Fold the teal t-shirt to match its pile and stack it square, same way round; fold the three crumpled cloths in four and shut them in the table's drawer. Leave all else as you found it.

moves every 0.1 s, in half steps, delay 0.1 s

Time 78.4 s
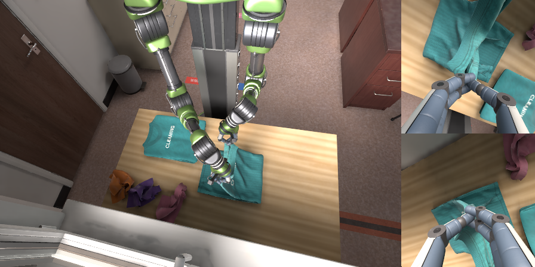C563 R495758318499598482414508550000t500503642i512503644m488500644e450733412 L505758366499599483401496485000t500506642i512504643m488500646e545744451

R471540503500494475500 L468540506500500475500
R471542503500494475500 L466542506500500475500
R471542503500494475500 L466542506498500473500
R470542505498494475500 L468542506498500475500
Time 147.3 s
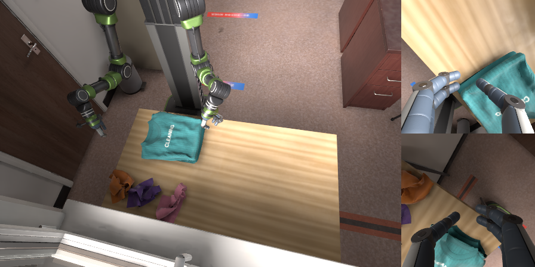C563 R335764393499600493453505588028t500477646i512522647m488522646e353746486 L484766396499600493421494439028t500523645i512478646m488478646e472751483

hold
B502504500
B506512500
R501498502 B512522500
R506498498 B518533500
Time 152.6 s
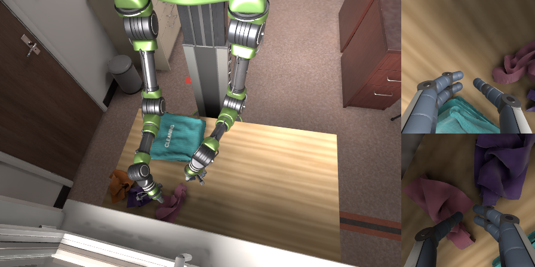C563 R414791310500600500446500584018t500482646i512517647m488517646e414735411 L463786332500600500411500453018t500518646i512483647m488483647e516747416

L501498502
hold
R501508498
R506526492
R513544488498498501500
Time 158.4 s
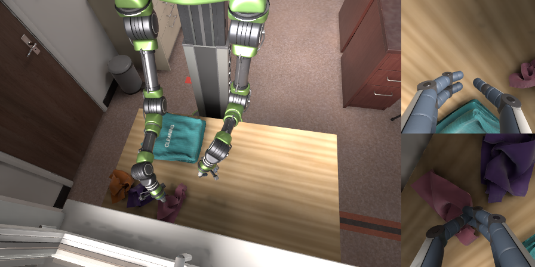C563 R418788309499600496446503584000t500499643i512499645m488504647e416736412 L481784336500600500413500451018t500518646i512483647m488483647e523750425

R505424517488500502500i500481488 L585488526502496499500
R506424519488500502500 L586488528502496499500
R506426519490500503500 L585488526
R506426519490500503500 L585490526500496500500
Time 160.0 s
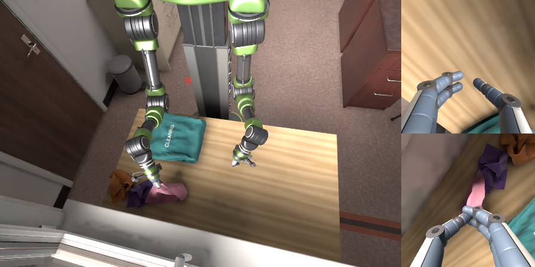C563 R421755316496598479445515582000t500499643i512499645m488504647e418740420 L520778347500600500416500446018t500518646i512483647m488483647e528751439

hold
hold
hold
hold
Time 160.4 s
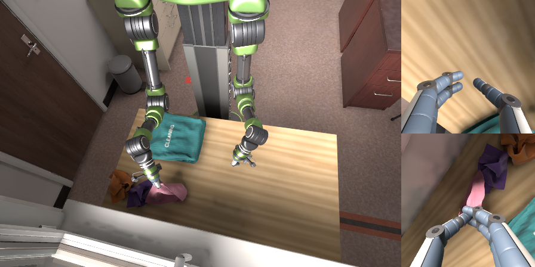C563 R421755316496598479445515582000t500499643i512499645m488504647e418740420 L520779347500600500416500446018t500518646i512483647m488483647e528751439

hold
hold
hold
hold
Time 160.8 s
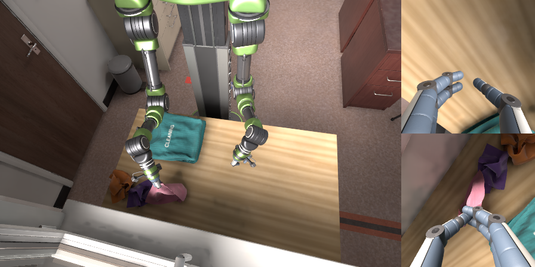C563 R421755316496598479445515582000t500499643i512499645m488504647e418740420 L520779347500600500416500446018t500518646i512483647m488483647e528751439

R504486505498500501500
R508470506494500502500
R516448510490500503500
R519434513489500504500
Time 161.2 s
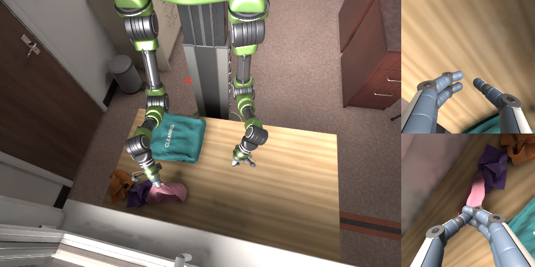C563 R421753316496598478445516582000t500499643i512499645m488504647e418740420 L520779347500600500416500446018t500518646i512483647m488483647e528751439

R522422516487500504500
R524418518484500503500
R528418516484500503500
R530422516484500503500
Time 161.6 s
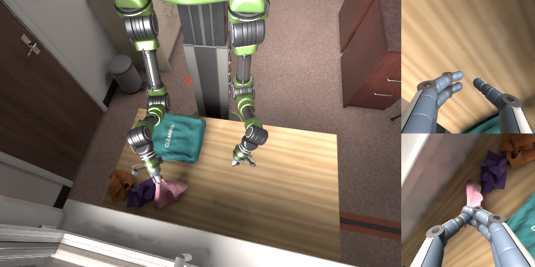C563 R425741318494596471445521581000t500499643i512499645m488504647e419740420 L520779347500600500416500446018t500518646i512483647m488483647e528751439

R536424516485500505500
R538426515485500505500
R543426516484500503500
R542428514484500503500
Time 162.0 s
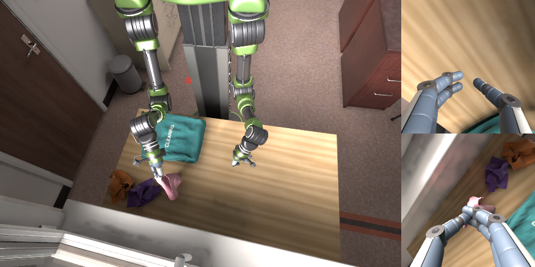C563 R430729320492592463444527579000t500499643i512499645m488504647e422740419 L520779347500600500416500446018t500518646i512483647m488483647e528751439

R538438514486500502500
R529452512490500501500
R517472507
R507486504 L499498502
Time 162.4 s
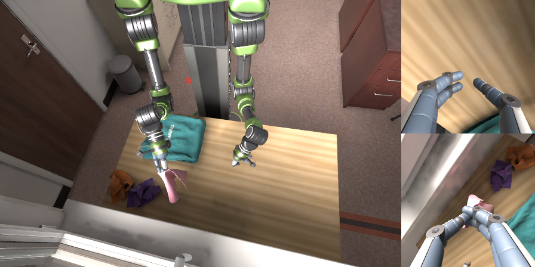C563 R437718322490589455444532576000t500499643i512499645m488504647e426739417 L520779347500600500416500446018t500518646i512483647m488483647e528751439

hold
hold
hold
hold
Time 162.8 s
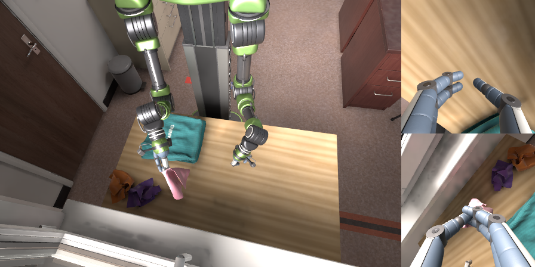C563 R438716322490589455444533576000t500499643i512499645m488504647e426738416 L520779347500600500416500446018t500518646i512483647m488483647e528751439

hold
R497498505
hold
hold
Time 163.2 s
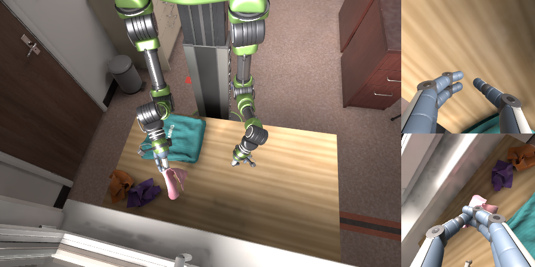C563 R438716322490589455444533576000t500499643i512499645m488504647e426738416 L520779347500600500416500446018t500518646i512483647m488483647e528751439

R499498502
hold
hold
B500502500
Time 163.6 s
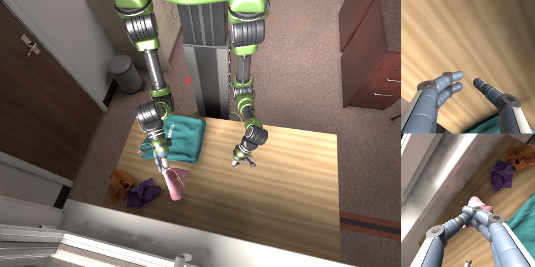C563 R438716322490589455444533576000t500499643i512499645m488504647e426738416 L520779347500600500416500446018t500518646i512483647m488483647e528751439

B500510500
B500521499
L504500501500500500500 B500534499
B500545499
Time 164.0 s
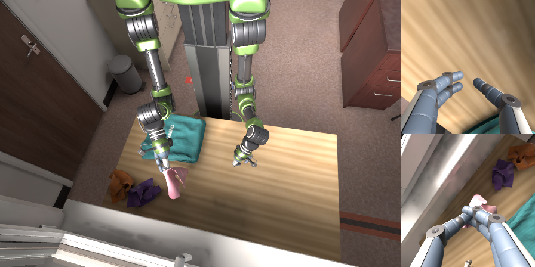C563 R440716322491589454444533576000t500499643i512499645m488504647e430738416 L522778347501600500416500446018t500518646i512483647m488483647e532751438

B500554499
B501560498
B501564498
B501565498
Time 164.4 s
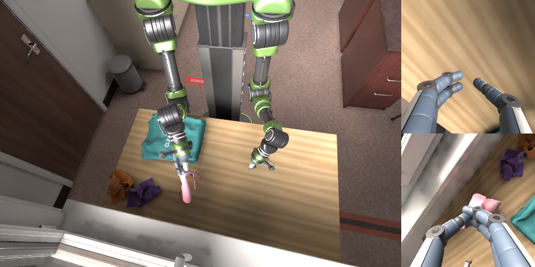C563 R461716317490589455444533576000t500499643i512499645m488504647e450738411 L543779342500600500416500446018t500518646i512483647m488483647e552751433

B500564498
B500561498
B500555499
B500547499
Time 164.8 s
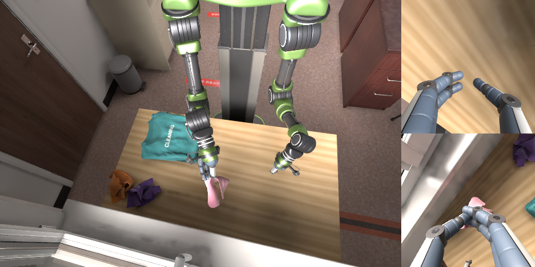C563 R486716311490589455445533577000t500499643i512499645m488504647e475738406 L568779336500600500415500447018t500518646i512483647m488483647e577751427

B500537499
B500526499
B500514500
hold
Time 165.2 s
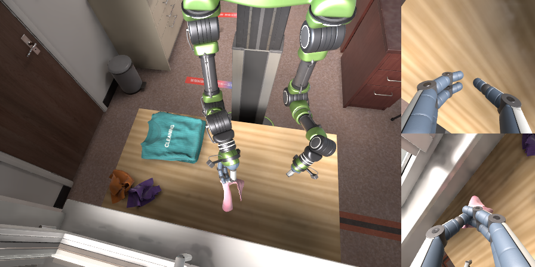C563 R502716308489589455445533577000t500499643i512499645m488504647e490738402 L584779332500600500415500447018t500518646i512483647m488483647e593751423

hold
hold
hold
hold
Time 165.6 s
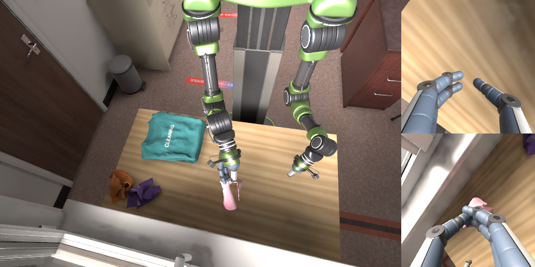C563 R501716308490589455445533577000t500499643i512499645m488504647e491738402 L584778332500600500415500447018t500518646i512483647m488483647e594751423

hold
hold
hold
hold
